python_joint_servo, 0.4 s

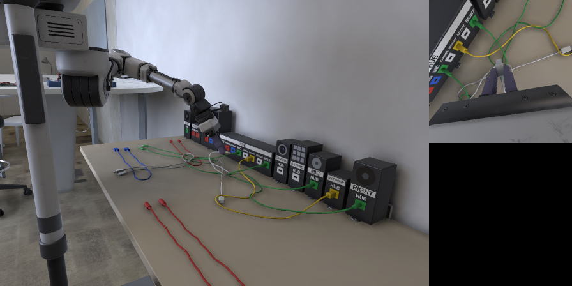R joints -67 104 101 133 -78 -45 -29, 672 -65 105, 37 -35 -86, -68 -73 1, 16. Torso joints 622. Base. Camera 120 -846 380, 53 81 -25, 84 -54 4
arm.servo_j([-1.167, 1.807, 1.755, 2.322, -1.369, -0.790, -0.512])
arm.gripper.move(0.016)
torso.move(0.622)
base.move(0.000, 0.000, 0.000)

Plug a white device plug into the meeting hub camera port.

arm.servo_j([-1.086, 1.763, 1.771, 2.269, -1.080, -1.037, -1.187])
arm.gripper.move(0.000)
